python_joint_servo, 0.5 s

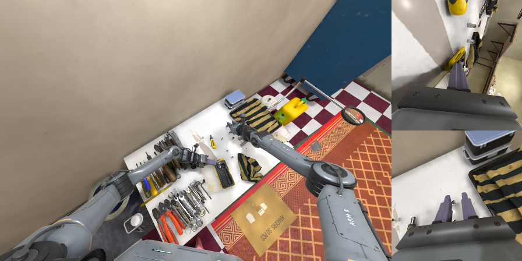R joints 59 31 -103 62 -6 -10 -95, 668 -176 73, 63 32 -70, 45 -89 0, 26. L joints 22 16 -56 65 -42 8 -85, 390 -85 35, 2 -88 -48, 1 -48 88, 0. Torso joints 140. Base. Camera 220 8 882, 41 6 -91, 14 -99 0
right.servo_j([1.028, 0.536, -1.796, 1.078, -0.105, -0.173, -1.651])
right.gripper.move(0.026)
left.servo_j([0.385, 0.284, -0.982, 1.140, -0.742, 0.132, -1.476])
left.gripper.move(0.000)
torso.move(0.140)
base.move(0.000, 0.000, 0.000)

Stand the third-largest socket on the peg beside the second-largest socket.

right.servo_j([0.991, 0.454, -1.796, 0.971, -0.084, -0.154, -1.655])
left.servo_j([0.380, 0.284, -0.988, 1.138, -0.734, 0.114, -1.480])
